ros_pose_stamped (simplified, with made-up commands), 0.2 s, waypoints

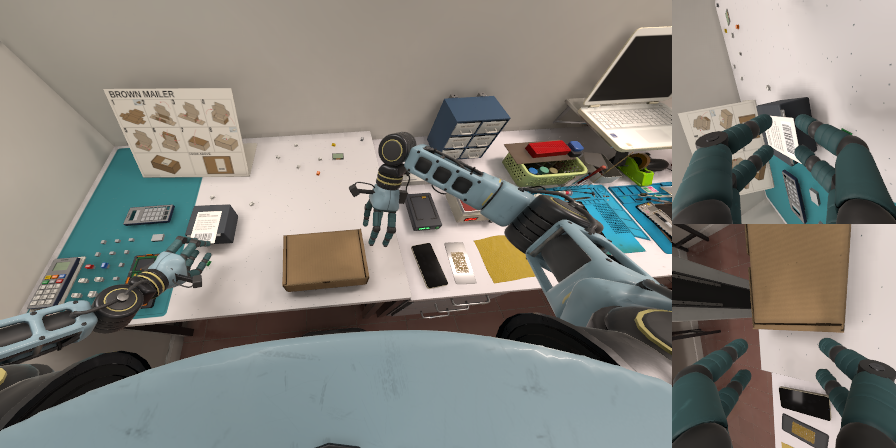R 394 -135 948, -45 17 -87, 89 -1 -46, 70, tips 18 -44 131, 19 43 131, -19 43 131, -19 -44 131. L 393 343 921, 77 -22 -59, -55 22 -80, 22, tips 19 19 131, 19 -19 131, -19 -19 131, -19 19 131. Base. Camera 119 -5 1486, 49 -4 -87, -8 -100 0
right_pose: {position: {x: 0.3938, y: -0.1355, z: 0.9483}, orientation: {x: -0.703, y: -0.666, z: 0.111, w: 0.224}}
right_gripper: {position: 0.0701}
right_thumb: {thumb_x: 0.0184, thumb_y: -0.0437, thumb_z: 0.1313}
right_index: {index_x: 0.0186, index_y: 0.0426, index_z: 0.1312}
right_middle: {middle_x: -0.0186, middle_y: 0.0428, middle_z: 0.1312}
right_ring: {ring_x: -0.0186, ring_y: -0.0443, ring_z: 0.1313}
left_pose: {position: {x: 0.3929, y: 0.3434, z: 0.9213}, orientation: {x: -0.516, y: 0.728, z: -0.352, w: 0.283}}
left_gripper: {position: 0.0218}
left_thumb: {thumb_x: 0.0186, thumb_y: 0.0187, thumb_z: 0.1313}
left_index: {index_x: 0.0186, index_y: -0.0193, index_z: 0.1307}
left_middle: {middle_x: -0.0186, middle_y: -0.0189, middle_z: 0.1309}
left_ring: {ring_x: -0.0186, ring_y: 0.0195, ring_z: 0.1308}
base: {forward: 0.0000, left: 0.0000, turn_left: 0.000}

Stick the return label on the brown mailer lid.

right_pose: {position: {x: 0.3967, y: -0.1407, z: 0.9488}, orientation: {x: -0.710, y: -0.655, z: 0.113, w: 0.232}}
right_gripper: {position: 0.0616}
right_thumb: {thumb_x: 0.0184, thumb_y: -0.0399, thumb_z: 0.1313}
right_index: {index_x: 0.0186, index_y: 0.0376, index_z: 0.1312}
right_middle: {middle_x: -0.0186, middle_y: 0.0378, middle_z: 0.1312}
right_ring: {ring_x: -0.0186, ring_y: -0.0403, ring_z: 0.1313}
left_pose: {position: {x: 0.3836, y: 0.3702, z: 0.9013}, orientation: {x: -0.580, y: 0.653, z: -0.359, w: 0.330}}
left_gripper: {position: 0.0221}
left_thumb: {thumb_x: 0.0186, thumb_y: 0.0188, thumb_z: 0.1313}
left_index: {index_x: 0.0186, index_y: -0.0202, index_z: 0.1311}
left_middle: {middle_x: -0.0186, middle_y: -0.0188, middle_z: 0.1309}
left_ring: {ring_x: -0.0186, ring_y: 0.0194, ring_z: 0.1309}
